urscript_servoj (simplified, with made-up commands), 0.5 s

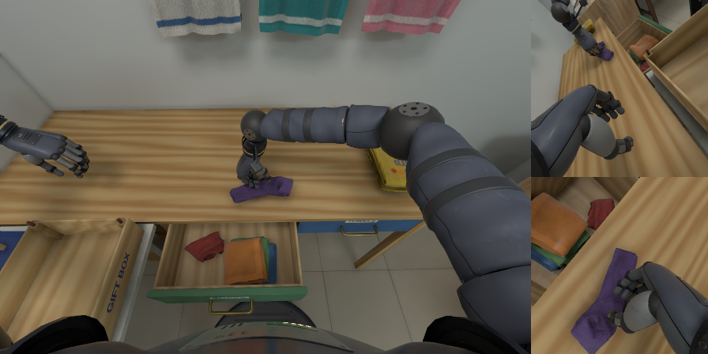R joints 82 6 -106 72 90 -66 -26, 514 13 829, 3 -51 -86, -4 86 -51, 26, tips 15 26 124, 21 68 126, 4 68 125, -13 68 122, -27 70 109. L joints 59 66 -52 50 111 -100 -106, 477 535 928, 0 -1 -100, -1 100 -1, 40, tips 15 -19 124, 21 -74 125, 4 -74 125, -12 -75 122, -27 -77 109. Torso joints 701. Base. Head 0 54. Camera 123 1 1403, 58 0 -81, 0 -100 0
right: servoj([1.4330, 0.1028, -1.8569, 1.2566, 1.5714, -1.1454, -0.4528])
right: rq_move(185)
right: set_thumb([0.015, 0.026, 0.124])
right: set_index([0.021, 0.068, 0.126])
right: set_middle([0.004, 0.068, 0.125])
right: set_ring([-0.013, 0.068, 0.122])
right: set_little([-0.027, 0.070, 0.109])
left: servoj([1.0283, 1.1466, -0.9139, 0.8768, 1.9312, -1.7488, -1.8439])
left: rq_move(149)
left: set_thumb([0.015, -0.019, 0.124])
left: set_index([0.021, -0.074, 0.125])
left: set_middle([0.004, -0.074, 0.125])
left: set_ring([-0.012, -0.075, 0.122])
left: set_little([-0.027, -0.077, 0.109])
set_torso([0.701])
set_base([0.000, 0.000, 0.0000])
set_head([0.0015, 0.9487])

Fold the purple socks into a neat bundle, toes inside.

right: servoj([1.4455, 0.0688, -1.8194, 1.2479, 1.5878, -1.1591, -0.4445])
right: rq_move(184)
right: set_thumb([0.015, 0.026, 0.125])
right: set_index([0.021, 0.067, 0.126])
right: set_middle([0.004, 0.067, 0.125])
left: servoj([1.0284, 1.1464, -0.9139, 0.8759, 1.9312, -1.7491, -1.8445])
left: set_thumb([0.015, -0.020, 0.124])
left: set_little([-0.027, -0.076, 0.109])
